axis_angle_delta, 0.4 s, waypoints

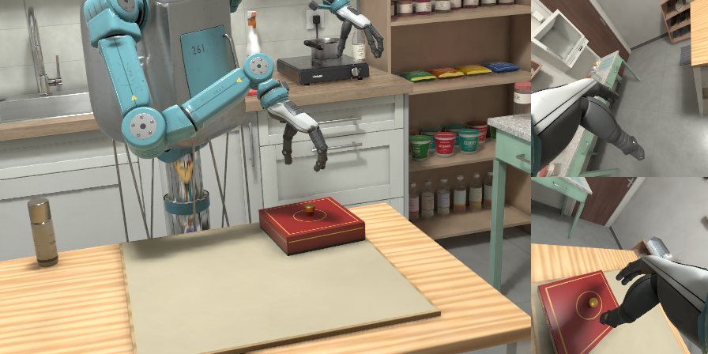R 446 -156 182, 1 -1 -100, 98 -21 1, 71, tips 15 4 125, 24 89 126, 6 89 125. L 335 447 323, 0 0 -100, -100 0 0, 96, tips 15 12 123, 21 -106 124, 4 -106 125. Base. Camera 1122 -1495 641, -48 82 -31, 87 48 -6

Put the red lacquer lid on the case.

right position: -0.4 0.0 2.3; rotation: -0.33 0.91 -0.26 0.2; thumb: 0.0 0.0 0.0; index: 0.0 0.0 0.0; middle: 0.0 0.0 0.0
left position: 0.0 0.0 0.0
base: 0.0 0.0 0.0
